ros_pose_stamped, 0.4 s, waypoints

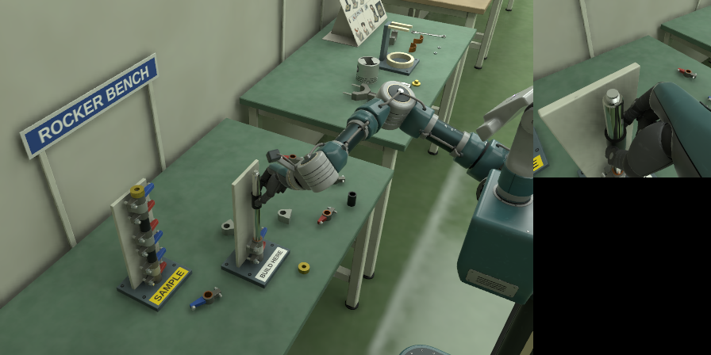R 602 149 983, 47 34 -81, 58 -81 -1, 12, tips 16 27 124, 16 64 126, 7 45 63, -10 43 56, -22 42 51. Base. Camera 96 978 1825, 39 -67 -63, -87 -50 0
pose: {position: {x: 0.6022, y: 0.1490, z: 0.9826}, orientation: {x: -0.908, y: -0.289, z: -0.289, w: 0.096}}
gripper: {position: 0.0120}
thumb: {thumb_x: 0.0163, thumb_y: 0.0271, thumb_z: 0.1239}
index: {index_x: 0.0158, index_y: 0.0635, index_z: 0.1256}
middle: {middle_x: 0.0065, middle_y: 0.0447, middle_z: 0.0630}
ring: {ring_x: -0.0098, ring_y: 0.0429, ring_z: 0.0560}
little: {little_x: -0.0219, little_y: 0.0420, little_z: 0.0506}
base: {forward: 0.0000, left: 0.0000, turn_left: 0.000}

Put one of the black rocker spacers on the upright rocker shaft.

pose: {position: {x: 0.6016, y: 0.1490, z: 0.8965}, orientation: {x: -0.908, y: -0.289, z: -0.288, w: 0.097}}
gripper: {position: 0.0000}
thumb: {thumb_x: 0.0164, thumb_y: 0.0431, thumb_z: 0.1199}
index: {index_x: 0.0181, index_y: 0.0474, index_z: 0.1204}
middle: {middle_x: 0.0065, middle_y: 0.0448, middle_z: 0.0630}
ring: {ring_x: -0.0099, ring_y: 0.0432, ring_z: 0.0560}
little: {little_x: -0.0214, little_y: 0.0417, little_z: 0.0508}
